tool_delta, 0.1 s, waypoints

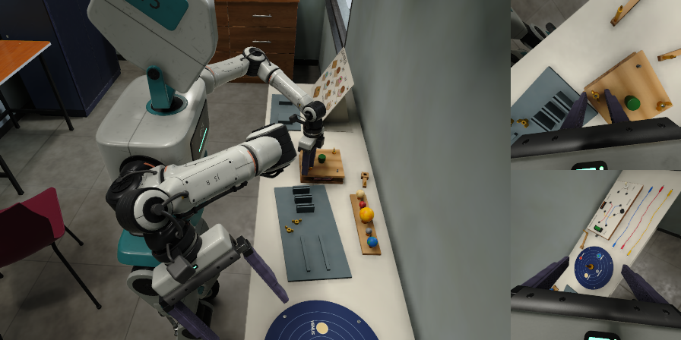R -17 583 283, 54 82 -19, -82 45 -36, 128. L 200 926 1050, 0 100 0, 51 0 86, 43. Base. Camera 986, 0 67 75, 100 1 0

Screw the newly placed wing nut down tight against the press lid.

R500501500500500499500 L500500500500500458500
